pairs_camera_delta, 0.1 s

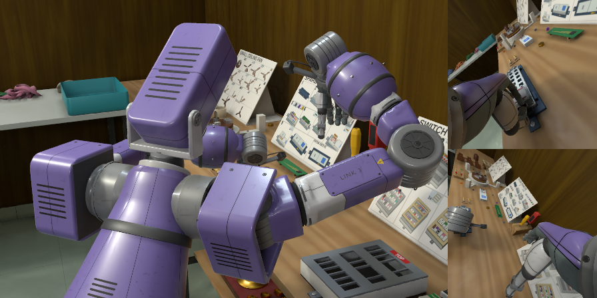R 248 -53 1280, 3 94 34, 41 -32 85, 96, tips 15 -12 123, 21 106 124, 4 106 125, -13 107 122. L 65 148 1596, 2 94 33, 35 30 -89, 0, tips 18 -35 107, 19 -54 107, 6 -45 62, -10 -43 56. Base. Camera 696, -3 -94 -34

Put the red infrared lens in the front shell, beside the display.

R: position x=+0 y=+0 z=+0 | L: position x=+1 y=-3 z=+1 rotation rx=+0.1 ry=+0.2 rz=+0.0 thumb thumb_x=+0 thumb_y=-7 thumb_z=-4 index index_x=+1 index_y=+6 index_z=-3 middle middle_x=+0 middle_y=+0 middle_z=+0 ring ring_x=+0 ring_y=+0 ring_z=+0 | base forward=+0 left=+0 turn_left=+0.0
